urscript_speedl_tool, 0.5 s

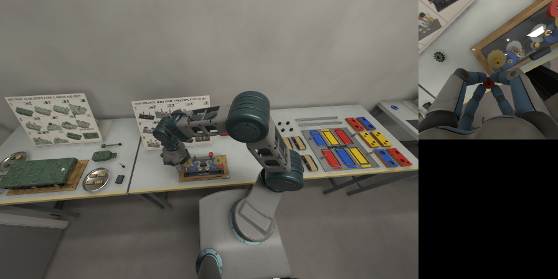R -153 640 310, -1 100 0, 29 1 -96, 21, tips 0 -18 157, 19 0 157, 0 22 157, -20 0 157. Base. Camera 754, 0 82 58, 100 0 0

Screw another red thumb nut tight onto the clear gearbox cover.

speedl(in_tool([0.045, 0.062, -0.014, 0.00, 0.01, -1.02]), a=5)
rq_move(246)
set_thumb([0.000, 0.000, 0.000])
set_index([0.000, 0.000, 0.000])
set_middle([0.000, 0.000, 0.000])
set_ring([0.000, 0.000, 0.000])
set_base([0.000, 0.000, 0.000])
